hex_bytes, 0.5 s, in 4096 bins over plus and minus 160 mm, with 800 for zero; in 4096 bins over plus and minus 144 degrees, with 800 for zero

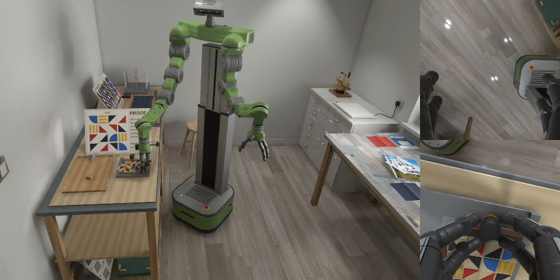R -340 1031 1462, -1 100 0, 34 0 -94, 21, tips 19 -18 147, 18 19 147, -18 19 146, -18 -19 147. L 285 850 1346, 0 100 0, -83 0 55, 126, tips 18 74 147, 18 -74 147, -18 -74 147, -18 74 147. Base. Camera 1094, 3 50 86, 100 -5 0

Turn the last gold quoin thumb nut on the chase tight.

8028018057FF7FC470D868008008008007F47FD800800800800800800800800800800800800000800800800800800800800800800800800800800800800
